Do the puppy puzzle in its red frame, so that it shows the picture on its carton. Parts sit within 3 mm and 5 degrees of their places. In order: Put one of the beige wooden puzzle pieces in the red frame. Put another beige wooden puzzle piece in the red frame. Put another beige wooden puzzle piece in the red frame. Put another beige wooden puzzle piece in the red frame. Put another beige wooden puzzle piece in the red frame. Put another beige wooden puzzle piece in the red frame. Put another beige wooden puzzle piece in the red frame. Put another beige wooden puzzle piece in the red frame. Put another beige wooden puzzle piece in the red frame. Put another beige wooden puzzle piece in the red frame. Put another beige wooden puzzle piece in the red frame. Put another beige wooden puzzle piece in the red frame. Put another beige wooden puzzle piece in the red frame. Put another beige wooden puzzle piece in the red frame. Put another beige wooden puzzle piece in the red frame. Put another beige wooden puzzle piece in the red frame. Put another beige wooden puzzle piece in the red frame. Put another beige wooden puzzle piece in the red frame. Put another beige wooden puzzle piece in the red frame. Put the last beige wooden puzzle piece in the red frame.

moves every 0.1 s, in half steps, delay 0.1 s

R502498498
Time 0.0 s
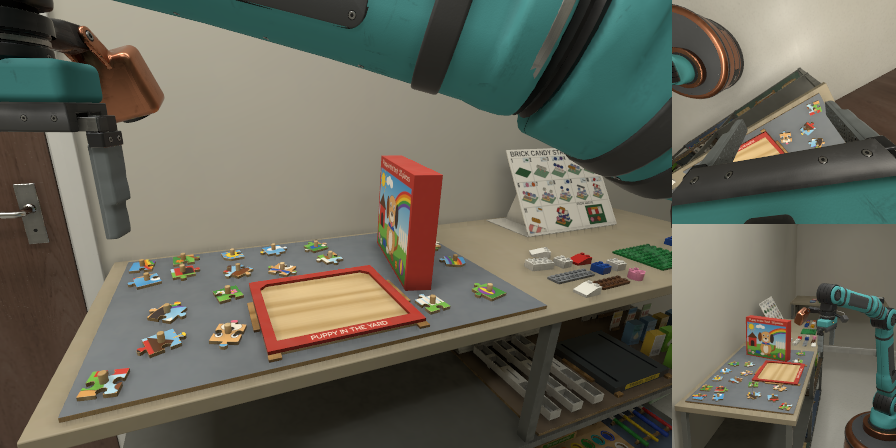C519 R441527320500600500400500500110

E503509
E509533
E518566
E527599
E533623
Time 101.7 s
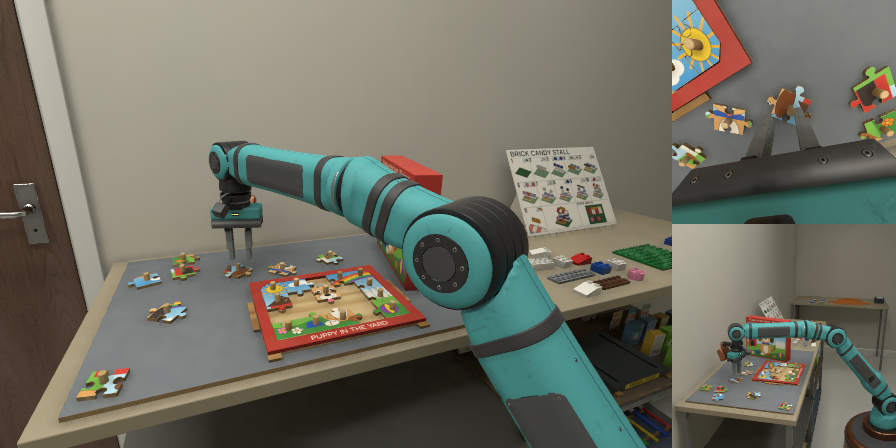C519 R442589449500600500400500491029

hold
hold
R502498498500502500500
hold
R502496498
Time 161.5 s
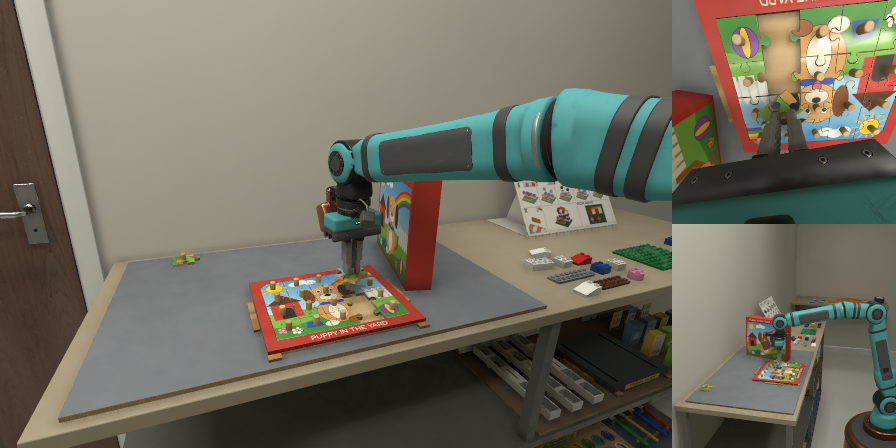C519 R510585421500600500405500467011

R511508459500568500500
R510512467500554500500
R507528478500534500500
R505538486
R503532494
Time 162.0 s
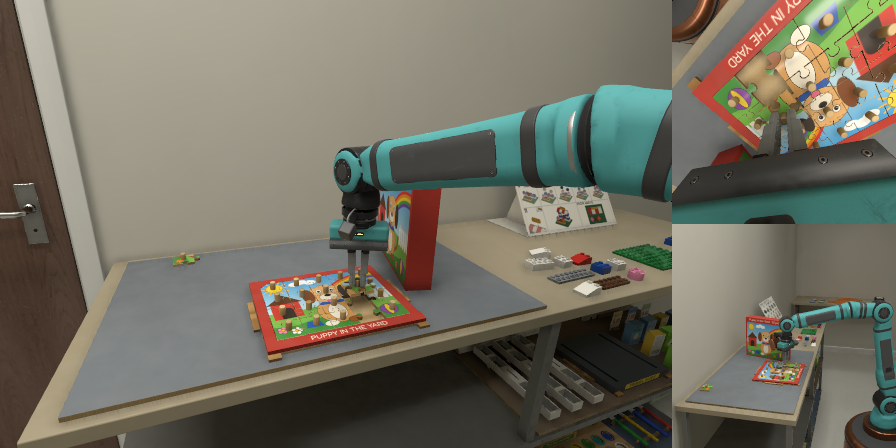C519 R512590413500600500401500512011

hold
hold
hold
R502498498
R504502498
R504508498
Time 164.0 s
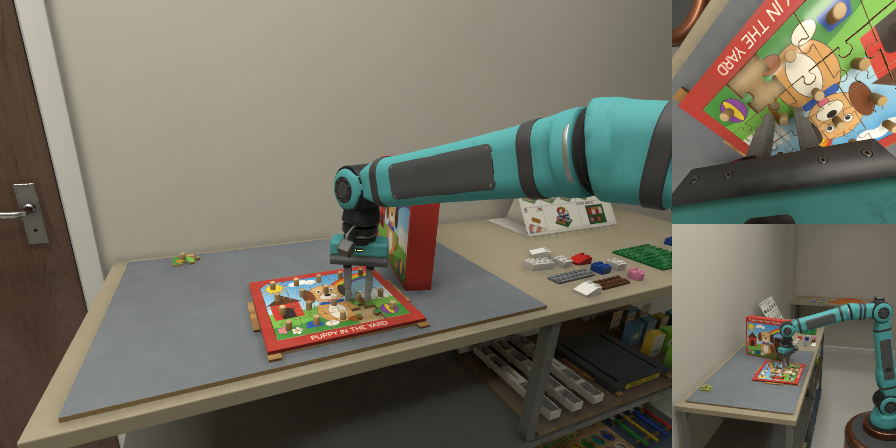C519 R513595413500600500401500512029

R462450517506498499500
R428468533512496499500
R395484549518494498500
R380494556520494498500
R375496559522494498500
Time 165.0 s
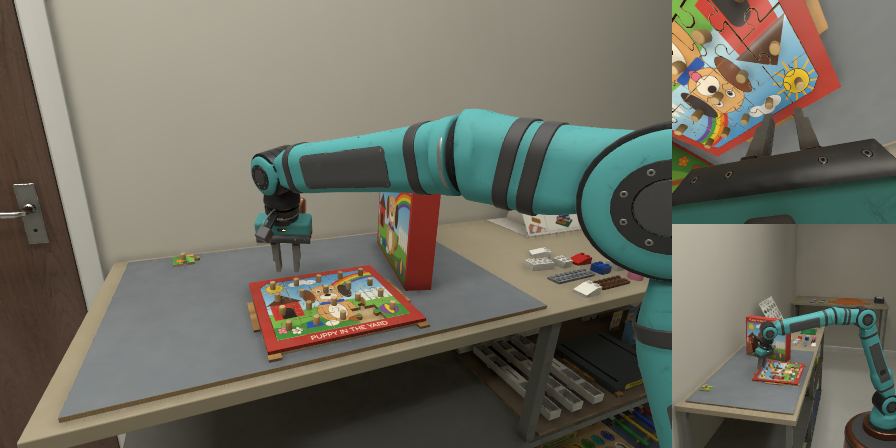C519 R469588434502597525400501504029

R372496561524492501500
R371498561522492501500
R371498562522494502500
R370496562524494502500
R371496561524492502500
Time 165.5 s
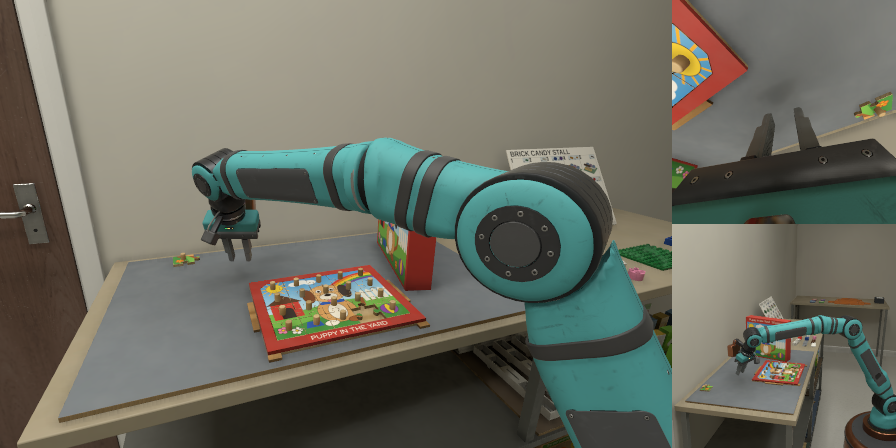C519 R439588448500591542400500499029

R371496560524492502500
R376496560524492503500
R381496557522494501500
R401496549520494501500
R421496539516494501500
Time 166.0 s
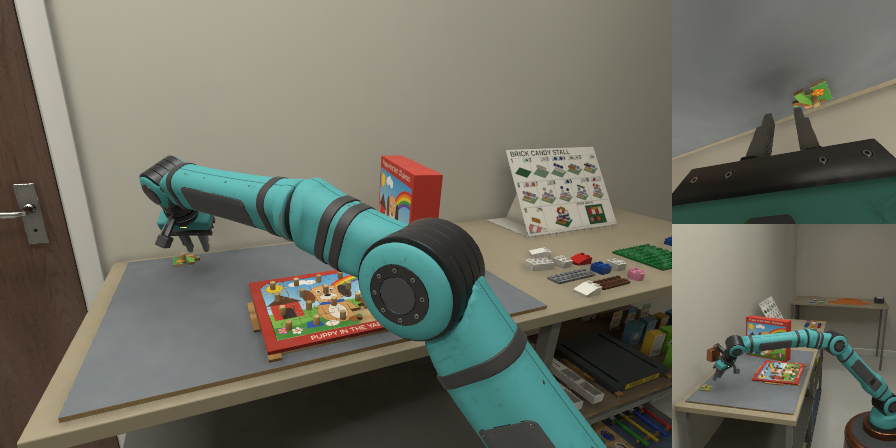C519 R410588462497582556400501493029

R454494523512496503500
hold
hold
hold
R502498498500500500500
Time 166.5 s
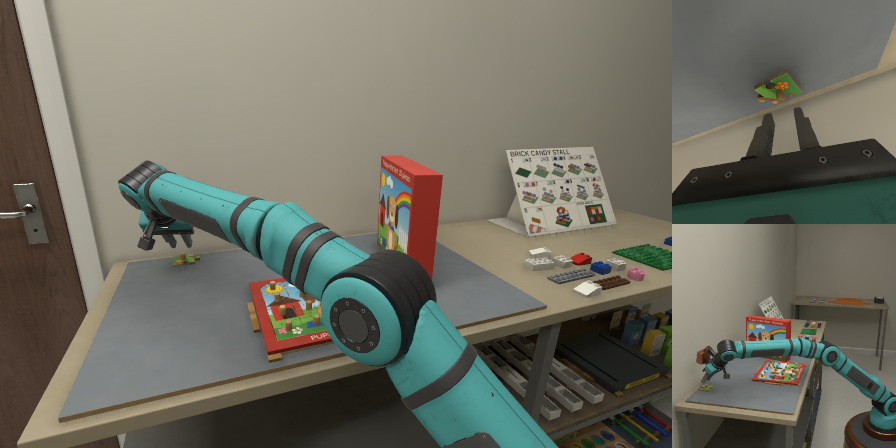C519 R402587466495579561400500491029

hold
R502500498
R502520498
R502540498
R502542498
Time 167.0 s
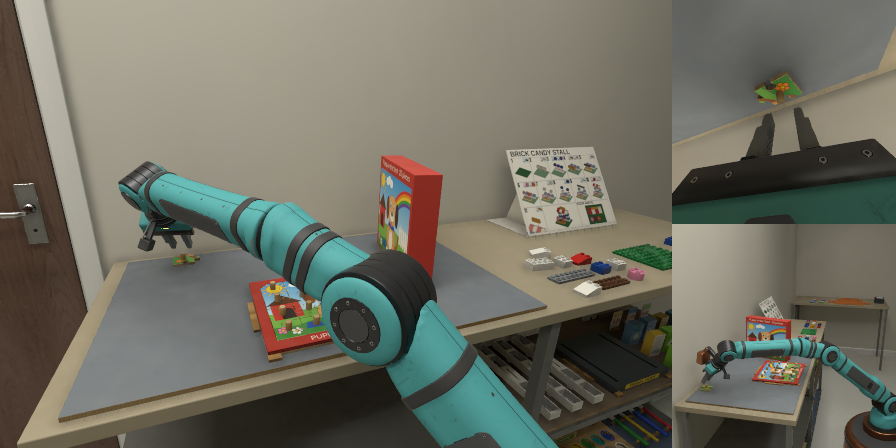C519 R401590466495579561400500491029

R502524498
R502506498
hold
hold
R502498496500500500472
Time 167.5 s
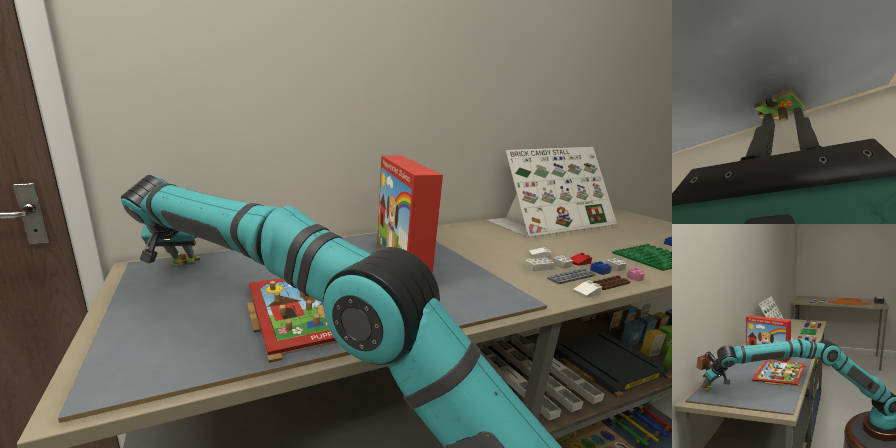C519 R401595466495579561400500491029

hold
hold
R502496498
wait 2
R502472498
R506450497500498500500
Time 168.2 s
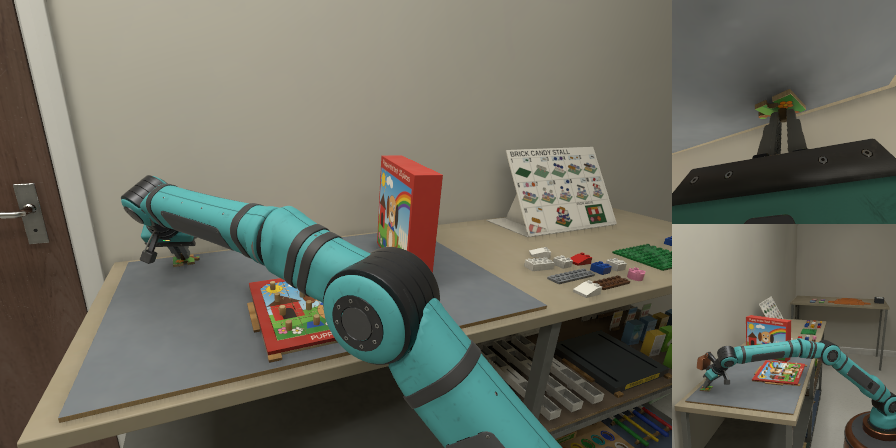C519 R401595466495579561400500491010

R530434483500490500500
R559440465500478500500
R586456451500468502500
R599476442500464502500
R607494438500462500500
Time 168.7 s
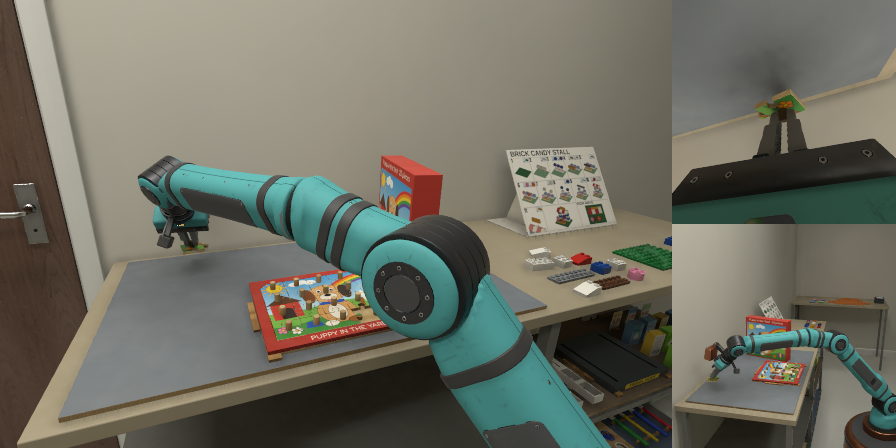C519 R415584459484579560403500474010

R615498433500458500500
R620496430498454499500
R625494428497454501500
R624496428498454499500
R625498428500454500500
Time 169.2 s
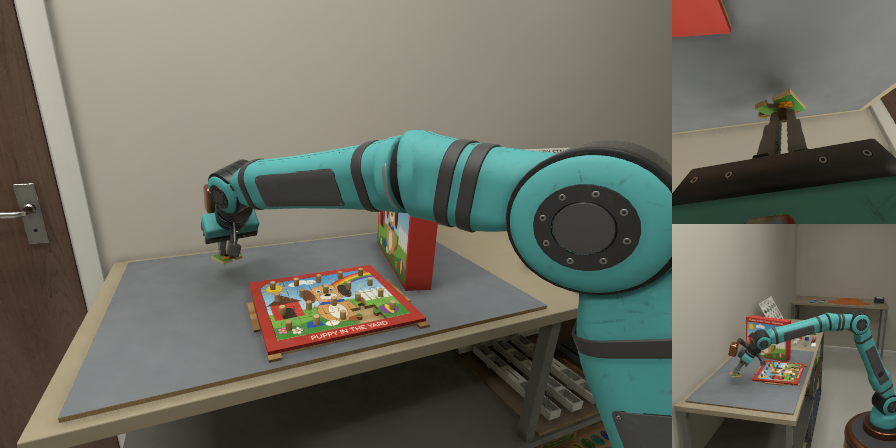C519 R441584443465579551418500443010

R624496428500454500500
R626496428498454499500
R624496427499454499500
R625496426499452499500
R625496427499452498500
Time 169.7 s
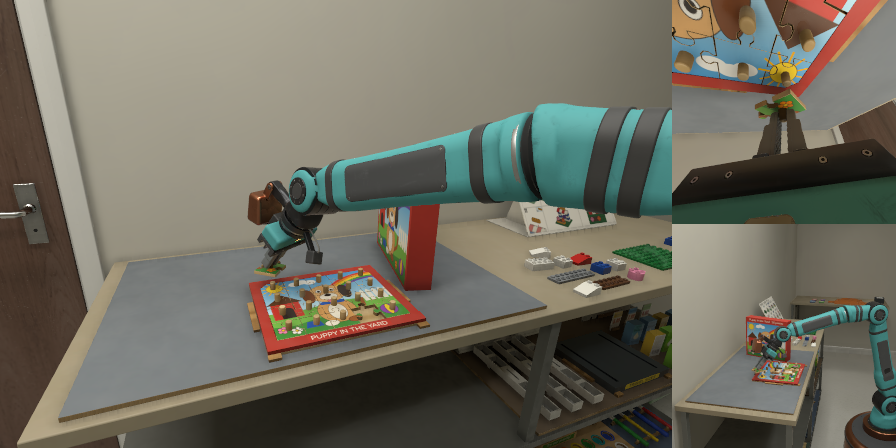C519 R470584427449579535444500417010

R627496427499452498500
R626498426500452500500
R627498427500452500500
R625496428497452499500
R619496431498454499500
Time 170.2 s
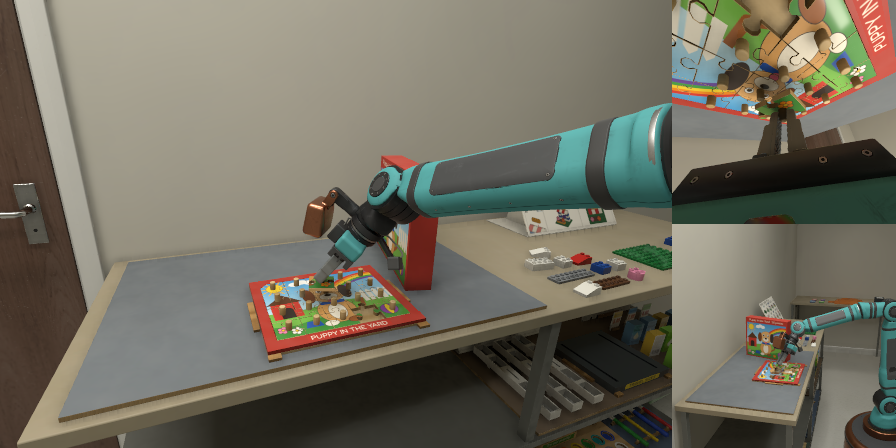C519 R498584411439578514478501402010

R603502440498460498500
R586512451500468498500
R557526467500478498500
R531540481
R512540492
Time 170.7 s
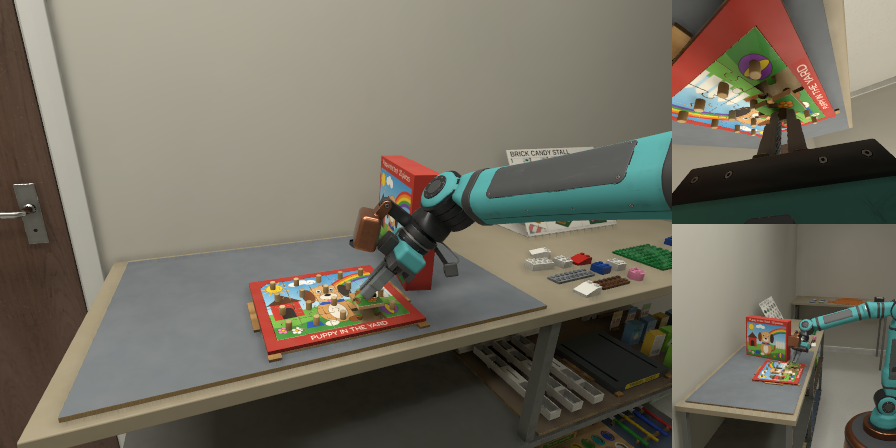C519 R516588401438578500501501400010

hold
R502506498
hold
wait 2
R500498500
R500502500
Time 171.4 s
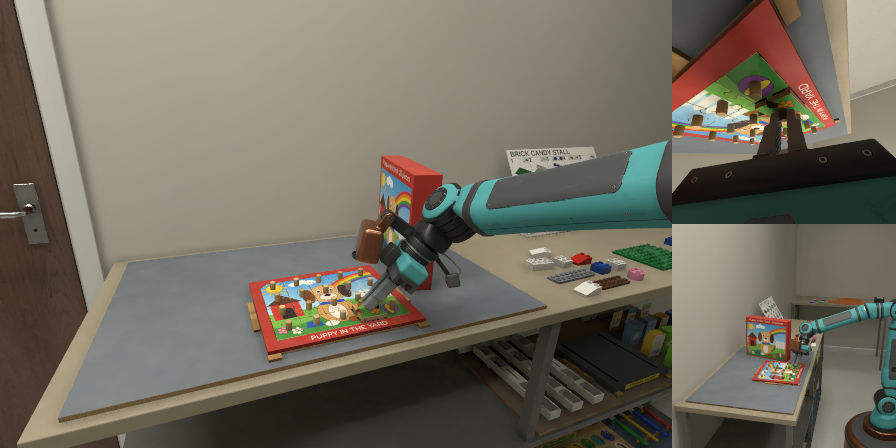C519 R516592400438579500501500400010

R500510498
R502514498
R502510498
R502504498
hold
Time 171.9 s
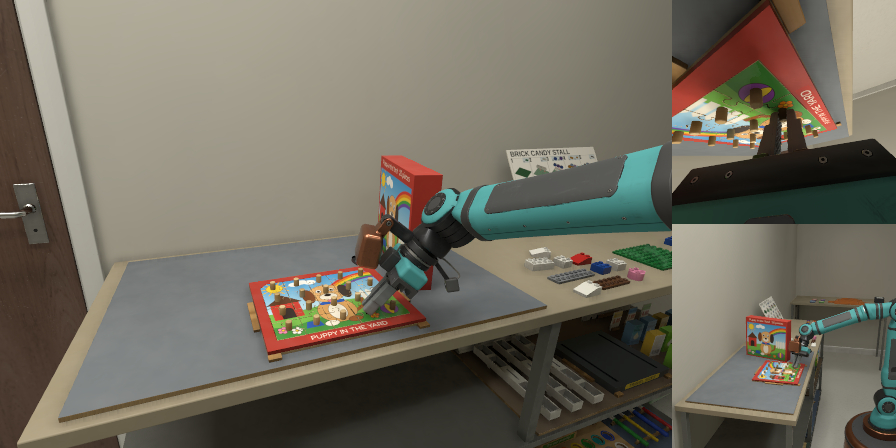C519 R516594401438579500501500400010

hold
R500498498500500500518
hold
hold
hold
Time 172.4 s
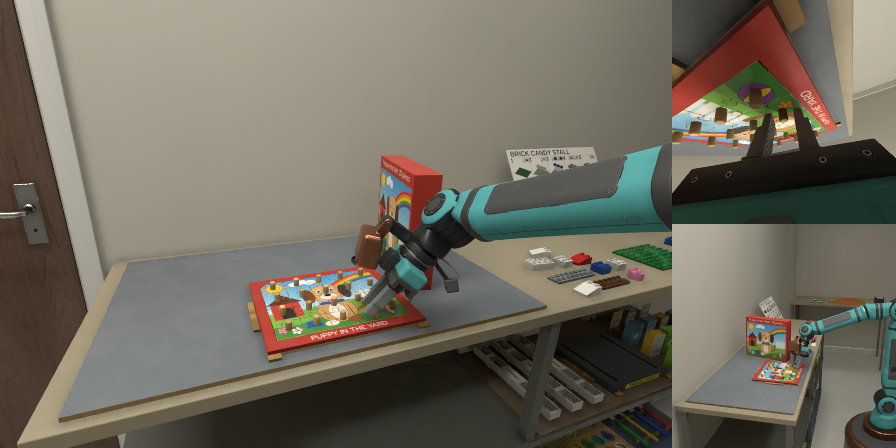C519 R516594401438579500501500400028

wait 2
R504474496
R506452490
R518434466500500500500
R531432442
R543426418
R547420408
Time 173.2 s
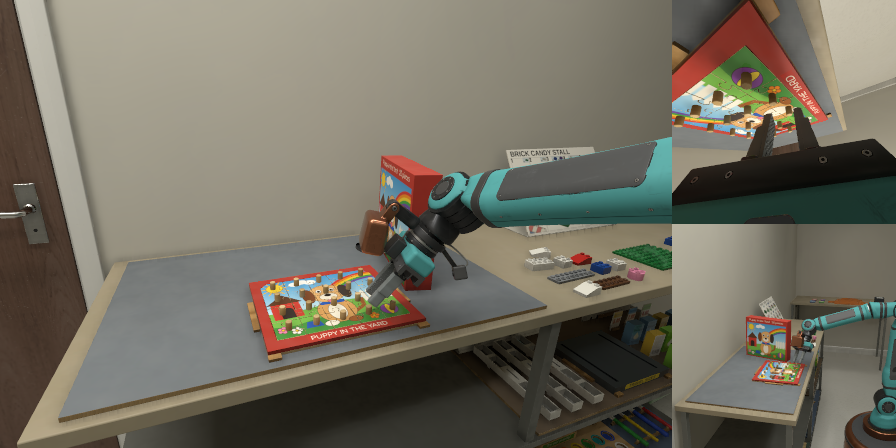C519 R519583394438579500501500400028

R549418404
R549420408
R543430416
R534442430
R520464456
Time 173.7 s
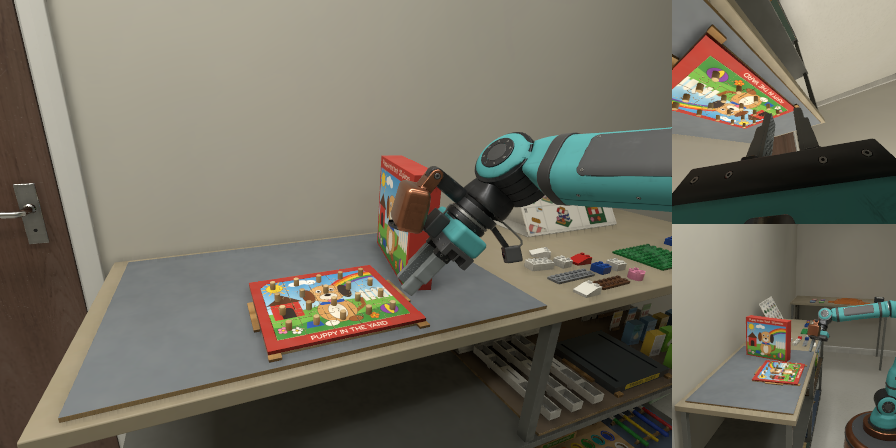C519 R530566374438579500501500400028

R510482480
hold
hold
hold
hold
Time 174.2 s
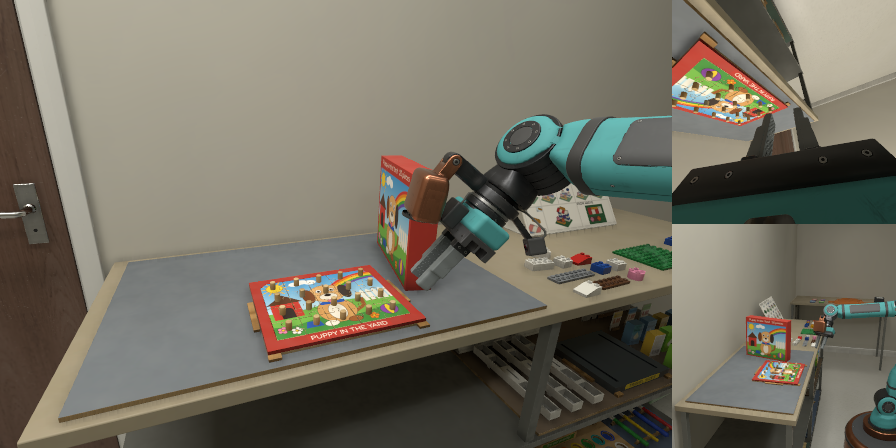C519 R532563370438579500501500400028

hold
R498498498
hold
hold
hold
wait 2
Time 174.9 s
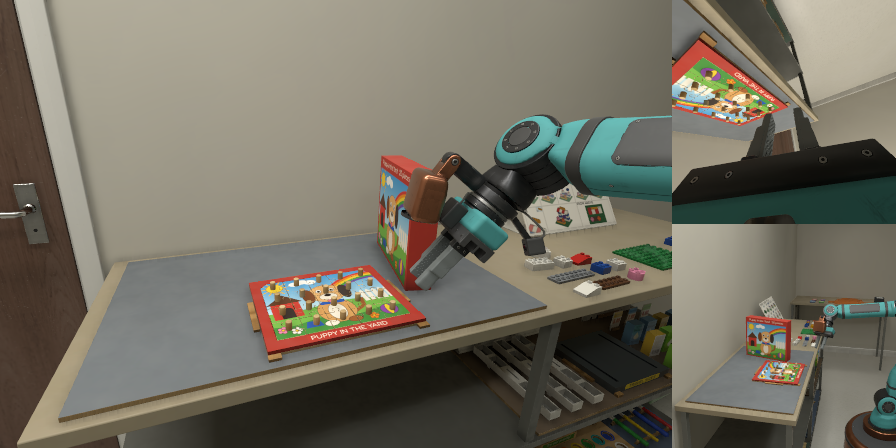C519 R531563370438579500501500400028

hold
hold
hold
hold
hold
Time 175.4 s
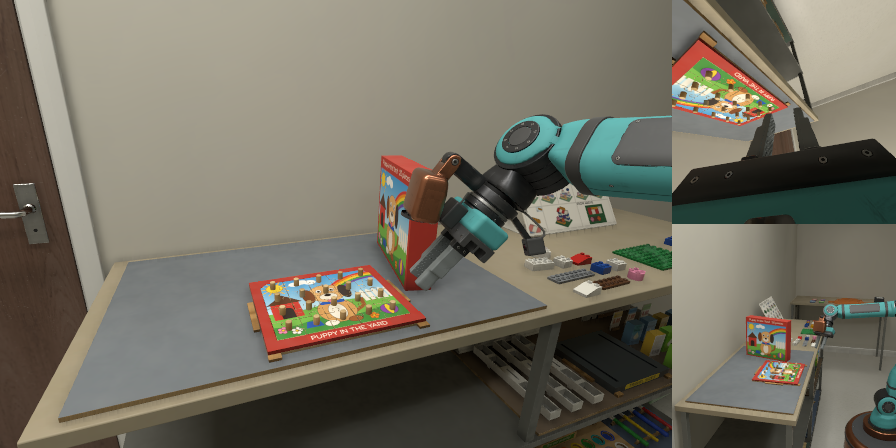C519 R531563370438579500501500400028

done
